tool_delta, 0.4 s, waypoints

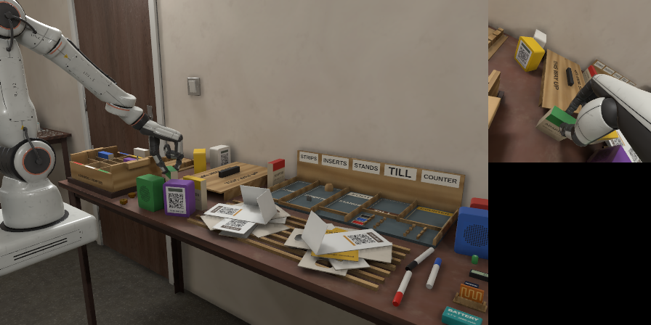R -277 359 1342, 8 100 3, 90 -9 43, 7, tips 21 47 176, 22 89 178, 10 61 96, -14 57 86, -30 57 77. Base. Camera 470, 0 25 97, 100 2 0

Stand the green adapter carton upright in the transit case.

R500502479500500500493t501509498i501492498m500501494r499501495l500502495 B500500500
